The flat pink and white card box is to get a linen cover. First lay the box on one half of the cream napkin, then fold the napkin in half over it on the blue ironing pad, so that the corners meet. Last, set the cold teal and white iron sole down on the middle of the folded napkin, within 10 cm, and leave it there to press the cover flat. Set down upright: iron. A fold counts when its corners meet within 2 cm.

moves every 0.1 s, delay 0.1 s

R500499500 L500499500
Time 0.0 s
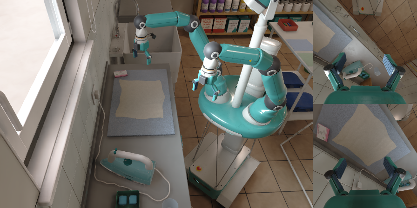C544 R475702555500600500574500433096e544654575 L552690466500600500574500433096e619655477

R497502505500502500500
R491508512500504501500
R483515520500506502500
R477520527500508503496
R473523532499510504500
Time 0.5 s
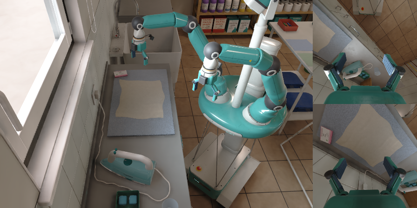C544 R468708563498600500568501426092e540656576 L552690466500600500574500433096e619655477

R472524533499511504500
R472524533500511504500 L501498501
R472525533500511504500
R472525533500511504500
R472525533500511504496
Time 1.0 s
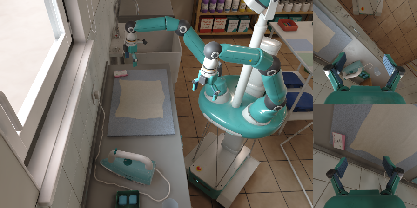C544 R453722581491600500551504414092e530664580 L552690466500600500574500433096e619655477

R472525534500511504500
R472525533500511504495
R472525533500511504500
R472526532500512504500
R475529529500510504500
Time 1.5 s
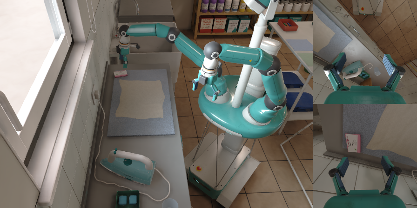C544 R438737599486599501531506405086e517681585 L552690466500600500574500433096e619655477

R478532526500506503500
R483528521501503502500
R488523513
R493513506
R498504503500500500500
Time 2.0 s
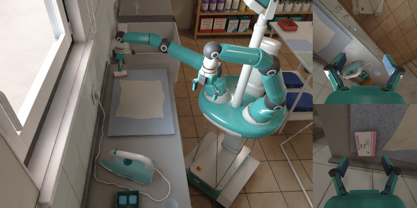C544 R430751608483599503526507404086e509698588 L552690466500600500574500433096e619655477

R500499501
hold
hold
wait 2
R500497501
hold
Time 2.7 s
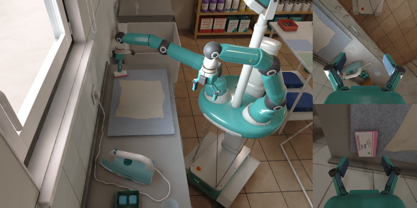C544 R430750608483599503525507404086e509699588 L552690466500600500574500433096e619655477

hold
R500501500
R501508500499500500500
R502515499
R502519500499499500500
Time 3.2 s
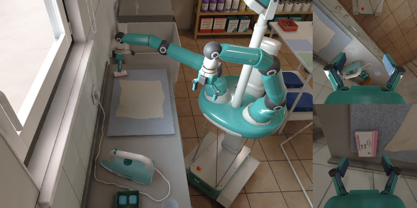C544 R430754608483599502525506403086e509698588 L552690466500600500574500433096e619655477

R502518500499499500500
R501517500
R501514500
R501508500
hold
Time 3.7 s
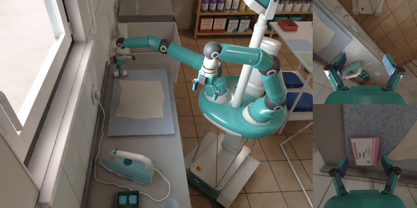C544 R431763608483599501526505404086e509698589 L552690466500600500574500433096e619655477

hold
R500499500500500500472
R500499500
hold
hold
hold
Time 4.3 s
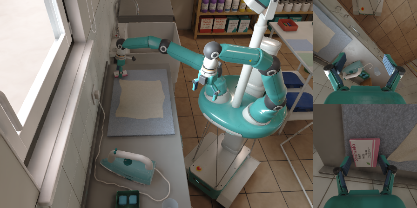C544 R430763608483599501526505404065e509698589 L552690466500600500574500433096e619655477

hold
hold
R500499500500500500493
R500499500500500500504
hold
hold
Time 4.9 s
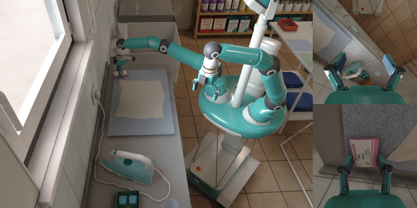C544 R430763608483599501526506404063e509699589 L552690466500600500574500433096e619655477

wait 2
R501488500
R503477498
R510470490500502500500
R520471481500504500500
R529480473500505500500
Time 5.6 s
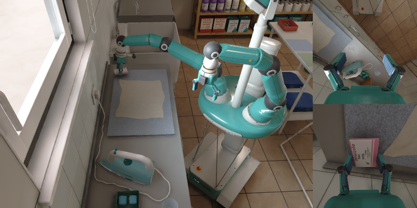C544 R435752603483599502523506403063e514687587 L552690466500600500574500433096e619655477

R534492467499506500500
R536499465499507499500
R536500465500506499500
R536500465500506499500
R536500466499506499500
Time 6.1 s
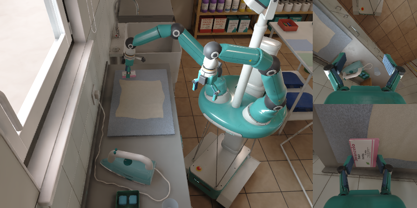C544 R453751585483599504512506401063e530666582 L552690466500600500574500433096e619655477

R532506470499506499500
R526513475500505499500
R516520484500503499500
R507521492
R503518498
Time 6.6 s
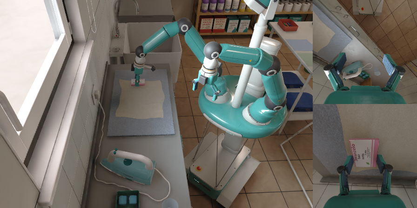C544 R465759573484599505504505400063e533662580 L552690466500600500574500433096e619655477

R501512500500500500514
hold
R500500501
hold
hold
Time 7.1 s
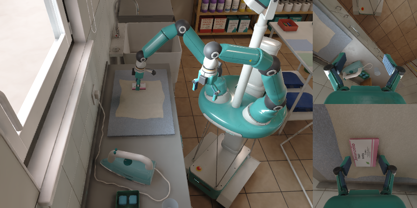C544 R465762573485599505504506400078e532663580 L552690466500600500574500433096e619655477

hold
R501488500
R502476498500500500495
R507469488499500500500
R513470477499500499487
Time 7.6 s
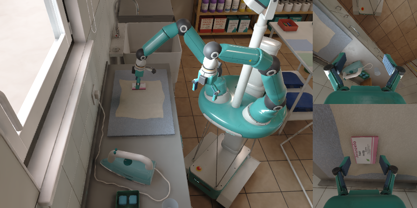C544 R466756572484599505504505400078e536660580 L552690466500600500574500433096e619655477

R519479467499500497500
R523490460499500496488
R525496457499500496500
R526497456499500496490
R526496456498500496500
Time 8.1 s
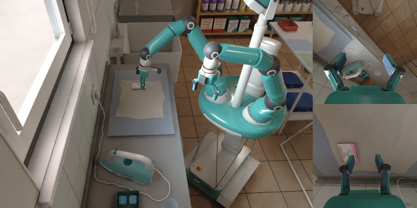C544 R477748552489599503504504400055e541655575 L552690466500600500574500433096e619655477

R526496456498500496490
R525497456498500496500
R525497457499500496489
R525497457499500496500
R526497457498500497494
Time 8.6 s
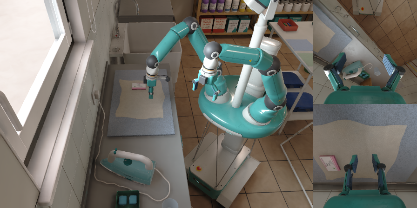C544 R491747529496600502505502400033e541654567 L552690466500600500574500433096e619655477

R524500458498500497500
R523503461
R518504469
R513504478
R506502489
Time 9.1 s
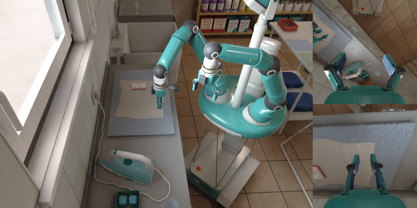C544 R503748508499600501505501400030e540655558 L552690466500600500574500433096e619655477

hold
hold
hold
R501508502
R502518503
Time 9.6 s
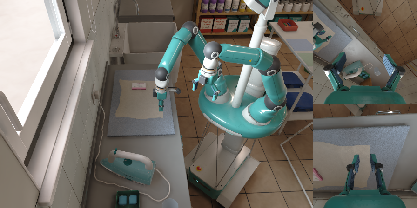C544 R503749507499600500505500400030e540656558 L552690466500600500574500433096e619655477

R502523503500500499500
R501523503
R501520502
R501516501
R501508500
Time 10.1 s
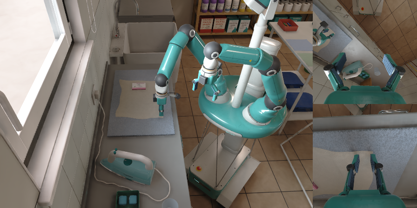C544 R504762508500600500505500400030e535659555 L552690466500600500574500433096e619655477

hold
hold
hold
R500499501
R500501501
